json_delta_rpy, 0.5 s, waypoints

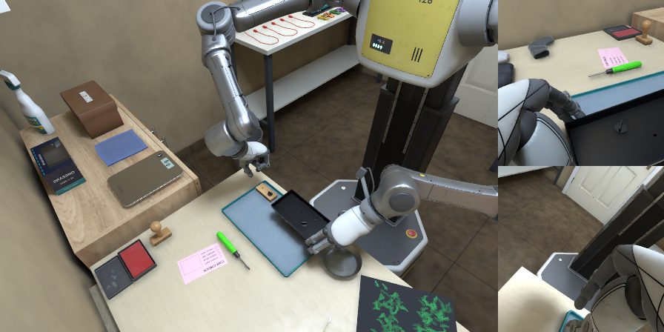R 513 -174 74, 2 1 -100, -100 -1 -2, 6, tips 16 35 134, 17 67 135, 6 47 80, -11 43 72. L 521 127 59, -4 -46 -89, -100 -1 4, 82, tips 11 -2 134, 26 -100 135, 7 -100 135, -11 -47 60. Base. Camera 919 392 777, -40 -59 -70, -77 63 -8

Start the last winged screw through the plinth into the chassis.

{"right": {"position": {"x": -2.0, "y": 71.5, "z": -28.6}, "rotation": {"roll": -0.5, "pitch": -0.1, "yaw": -0.4}, "thumb": {"thumb_x": -0.5, "thumb_y": 0.2, "thumb_z": -0.1}, "index": {"index_x": -0.6, "index_y": 0.5, "index_z": 0.1}, "middle": {"middle_x": -0.1, "middle_y": 0.0, "middle_z": 0.1}, "ring": {"ring_x": 0.0, "ring_y": -0.1, "ring_z": -0.8}}, "left": {"position": {"x": 0.0, "y": 0.2, "z": 0.0}, "grip": 0.65, "thumb": {"thumb_x": 0.0, "thumb_y": -32.1, "thumb_z": -2.0}, "index": {"index_x": -0.9, "index_y": 15.6, "index_z": 0.5}, "middle": {"middle_x": -0.1, "middle_y": 15.3, "middle_z": -0.9}, "ring": {"ring_x": 0.0, "ring_y": 0.6, "ring_z": 0.4}}, "base": {"forward": 0.1, "left": 0.0, "turn_left": 0.0}}
